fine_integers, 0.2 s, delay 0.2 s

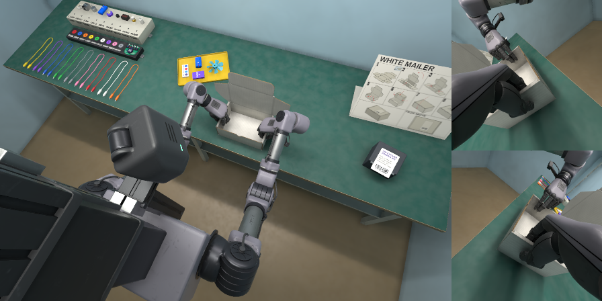R 585 -126 58, 0 7 -100, 3 100 7, 5, tips 15 37 124, 21 57 125, 5 58 124, -12 43 56, -28 40 51. L 587 105 54, 0 -10 -99, 3 99 -10, 5, tips 15 -37 124, 21 -56 125, 5 -56 125, -12 -43 56, -28 -40 51. Base. Camera 95 -244 1109, 31 23 -92, 39 -92 -10
58504,-12580,5781,521,31379,1099,475,1523,3741,12354,2130,5682,12506,500,5751,12444,-1178,4297,5594,-2766,3977,5115,58702,10511,5403,486,31367,-1608,452,1497,-3662,12402,2125,-5629,12513,500,-5601,12501,-1180,-4305,5560,-2772,-4007,5107,0,0,0

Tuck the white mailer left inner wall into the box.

58406,-12870,5761,534,31384,1061,0,1779,5265,11765,2055,4955,12240,500,5208,12224,-1159,4222,5552,-2736,3945,5147,58597,10205,5297,456,31389,-1677,0,1720,-5325,11800,2026,-4901,12228,500,-4835,12139,-1175,-4278,5544,-2771,-4009,5079,1495,2587,-4
